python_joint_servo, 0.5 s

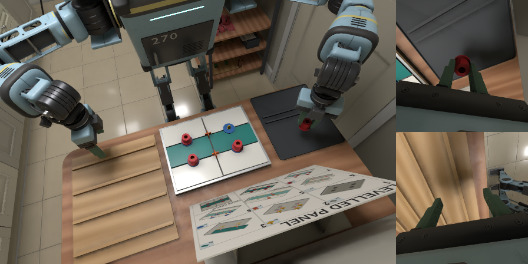R joints 115 74 -88 125 91 -91 -40, 400 -346 106, 1 1 -100, -100 0 -1, 81. L joints 120 50 -98 94 92 -84 4, 539 294 81, 1 0 -100, 64 77 1, 28. Torso joints 420. Base. Camera 811 -108 701, -50 9 -86, 30 95 -7
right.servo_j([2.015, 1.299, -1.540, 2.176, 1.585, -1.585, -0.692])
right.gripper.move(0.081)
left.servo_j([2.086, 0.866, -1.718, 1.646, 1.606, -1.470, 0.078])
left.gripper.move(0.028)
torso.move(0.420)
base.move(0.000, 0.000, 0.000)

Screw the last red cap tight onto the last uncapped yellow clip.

left.servo_j([2.110, 0.739, -1.732, 1.813, 1.618, -1.454, 1.241])
left.gripper.move(0.000)
